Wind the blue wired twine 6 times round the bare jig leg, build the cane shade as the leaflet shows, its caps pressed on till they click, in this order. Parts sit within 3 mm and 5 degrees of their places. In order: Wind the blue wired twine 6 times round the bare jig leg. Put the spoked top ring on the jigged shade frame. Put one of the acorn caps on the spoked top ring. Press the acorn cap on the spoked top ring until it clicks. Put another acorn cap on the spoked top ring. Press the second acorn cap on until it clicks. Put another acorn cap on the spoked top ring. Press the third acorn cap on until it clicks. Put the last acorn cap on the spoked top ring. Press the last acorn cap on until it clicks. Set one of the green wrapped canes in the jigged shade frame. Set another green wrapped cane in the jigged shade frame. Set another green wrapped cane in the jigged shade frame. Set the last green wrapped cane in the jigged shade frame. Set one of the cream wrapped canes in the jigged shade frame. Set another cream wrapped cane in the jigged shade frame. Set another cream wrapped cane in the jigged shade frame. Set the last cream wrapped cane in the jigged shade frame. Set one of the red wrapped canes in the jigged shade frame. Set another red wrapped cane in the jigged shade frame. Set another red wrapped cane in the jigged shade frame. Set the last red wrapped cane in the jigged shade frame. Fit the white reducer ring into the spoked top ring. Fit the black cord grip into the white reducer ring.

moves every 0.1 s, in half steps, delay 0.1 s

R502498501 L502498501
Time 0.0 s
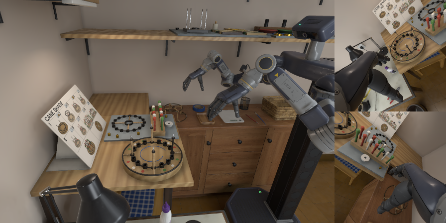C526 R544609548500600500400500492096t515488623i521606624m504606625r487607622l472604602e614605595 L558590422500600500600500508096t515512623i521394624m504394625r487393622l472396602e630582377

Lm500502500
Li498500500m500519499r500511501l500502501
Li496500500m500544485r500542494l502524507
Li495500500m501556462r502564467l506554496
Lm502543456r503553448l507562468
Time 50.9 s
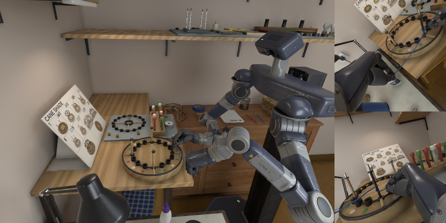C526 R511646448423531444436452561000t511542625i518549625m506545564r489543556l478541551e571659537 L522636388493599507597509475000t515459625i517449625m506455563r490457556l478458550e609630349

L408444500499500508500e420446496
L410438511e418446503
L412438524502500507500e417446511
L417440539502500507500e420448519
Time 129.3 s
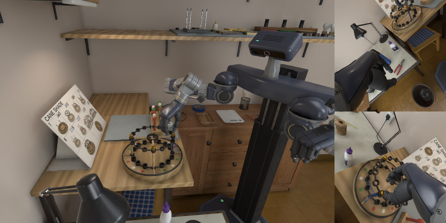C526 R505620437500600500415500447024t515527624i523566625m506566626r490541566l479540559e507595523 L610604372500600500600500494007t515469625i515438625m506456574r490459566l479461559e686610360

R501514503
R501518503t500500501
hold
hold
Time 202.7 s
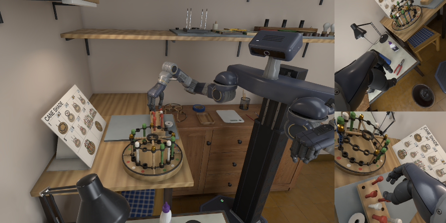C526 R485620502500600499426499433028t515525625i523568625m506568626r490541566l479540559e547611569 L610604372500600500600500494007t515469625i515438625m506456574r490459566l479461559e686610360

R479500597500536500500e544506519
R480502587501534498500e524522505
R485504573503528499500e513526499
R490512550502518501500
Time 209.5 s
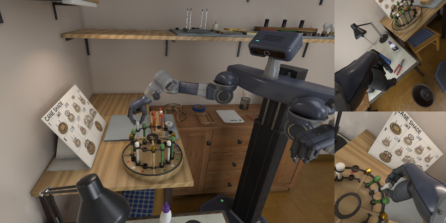C526 R466620452498600500400498495011t515534624i524561625m506560625r490542556l478542551e508598526 L610604372500600500600500494007t515469625i515438625m506456574r490459566l479461559e687610360

R502528501
R502524501
R501514503
hold
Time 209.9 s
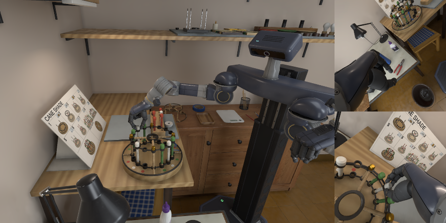C526 R466625452498600500400498495011t515534624i524561625m506559625r490542556l478542551e509600527 L610604372500600500600500494007t515469625i515438625m506456574r490459566l479461559e687610360

hold
Rt501506498i499496499m500497499
R501498503t500499500i500499500m500499500
Rt500498500i500502500m500502500
R501494503t500498500i500503500m500503500
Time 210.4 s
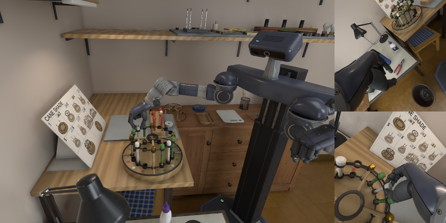C526 R466625452498600500400498495013t516532624i524561625m506560625r490542556l478542551e509600527 L610604372500600500600500494007t515469625i515438625m506456574r490459566l479461559e687610360

R501478503t500497500i500504500m500505500
R501464503t500494500i500506500m500507500r500499502l500499502
R505468508500498500500i500504500r501497503l500498504
R512478519500492500500r500499506l500499503
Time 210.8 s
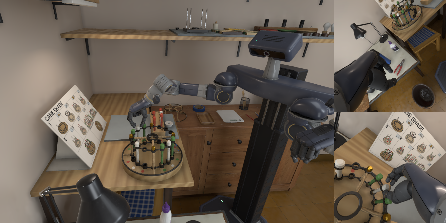C526 R466620452498600500400498495023t516528624i524566625m506566625r490541557l478541552e508598527 L610604372500600500600500494007t515469625i515438625m506456574r490459566l479461559e687610360

R521490542500484500500r500499504l501498503
R530498563500476500500r500500503l501498503e532516574
R537500578500470500500r500500502
R540500586501468498500r500500502l500500502
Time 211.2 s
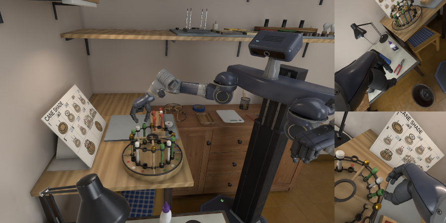C526 R471618463498600500402498481027t515526624i524568625m506568625r490540562l479538557e515601541 L610604372500600500600500494007t515469625i515438625m506456574r490459566l479461559e687610360

R540502588501466498500r500500502
R540502586501466498500r500500502l500500501
R542500586499466497500r500500502l501500502e575540569
R542500586501464498500
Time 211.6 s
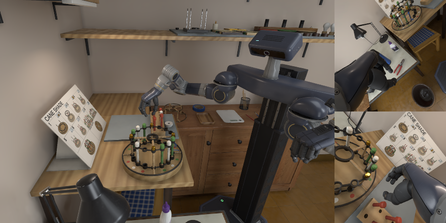C526 R480619482499600500410499456027t515526624i524568625m506568625r490540564l478538558e530610558 L610604372500600500600500494007t515469625i515438625m506456574r490459566l479461559e686610360

R542500586501464498500
R541502584501466498500l500501500
R535504573501472498500
R526506557501478498500
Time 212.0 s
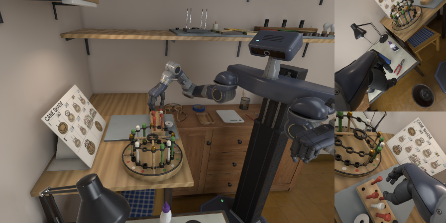C526 R489619500499600499424499435027t515526624i524568625m506568625r490540566l479539559e545619565 L610604372500600500600500494007t515469625i515438625m506456574r490459566l479461559e686610360

R516516536501486498500
R510524519503492499500e523516507
R506518507
hold
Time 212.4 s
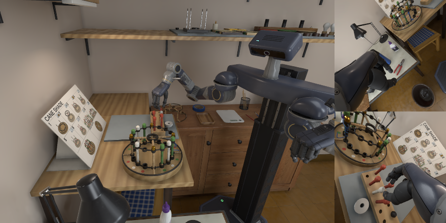C526 R493623507500600500431500428027t515526624i524568625m506568625r490540566l479539559e550623567 L610604372500600500600500494007t515469625i515438625m506456574r490459566l479461559e686610360

hold
hold
hold
R502514501
R502528501
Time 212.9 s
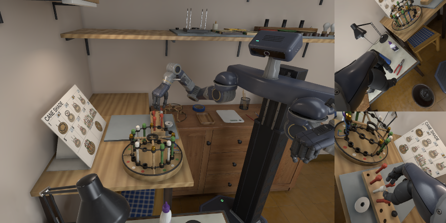C526 R493624507500600500431500428027t515526624i524568625m506568625r490540566l479539559e551624567 L610604372500600500600500494007t515469625i515438625m506456574r490459566l479461559e686610360

R504530501
R504526501
R502514501
hold
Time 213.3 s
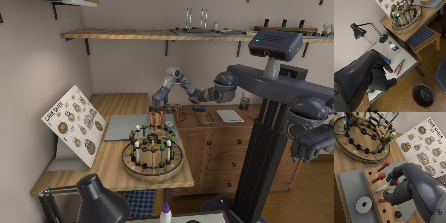C526 R493630507500600500431500428027t515526624i524568625m506568625r490540566l479539559e553628565 L610604372500600500600500494007t515469625i515438625m506456574r490459566l479461559e686610360

hold
R502500501t500504500i500496500m500496500
R502502501t500505500i500495500
Ri500495500m500496500
R502502501t499504500i500495500m500496500
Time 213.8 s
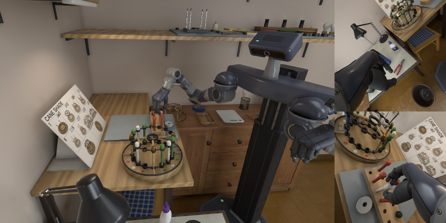C526 R493630507500600500431500428020t516529624i524564625m506565625r490540566l479539559e553629565 L610604372500600500600500494007t515469625i515438625m506456574r490459566l479461559e686610360

Rt499504500i500495500m500496500
Ri500495500m500496500
Rt500499500i500494500m500495500
Rt501503499i499498499m500499499
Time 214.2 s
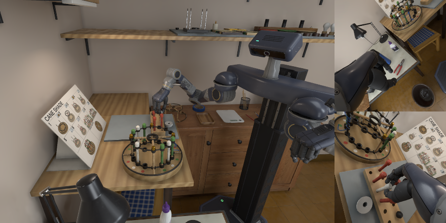C526 R493631507500600500431500428014t515531625i524559626m506561625r490540566l479539559e553629565 L610604372500600500600500494007t515469625i515438625m506456574r490459566l479461559e686610360

Rt501508498i499498499m500498499r500501499l500500499
R501494503t502515496i499497498m500498498r500500497l500500497
R501472503t501514496i499495498m500496498l501500497
R502452501t501513496i499493498m500494498r500500497
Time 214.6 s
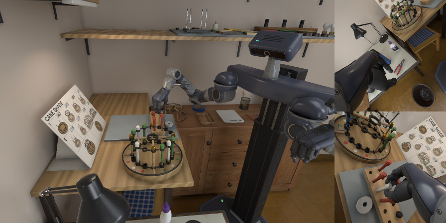C526 R493629507500600500431500428012t515533624i524559626m506561625r490540564l478539558e552627566 L610604372500600500600500494007t515469625i515438625m506456574r490459566l479461559e686610360

R505452498r500500497l501501498
R513462494l501500498e492470510
R527472485r500500497l500500498
R541476471r500500497l500500498
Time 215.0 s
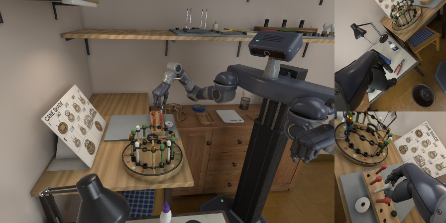C526 R494620506500600500431500428011t515534624i524559626m506560625r490540561l479540555e549620567 L610604372500600500600500494007t515469625i515438625m506456574r490459566l479461559e686610360

R539472453
R528466438500502500500r500501498l500501498
R512462423e444444485
R502460415
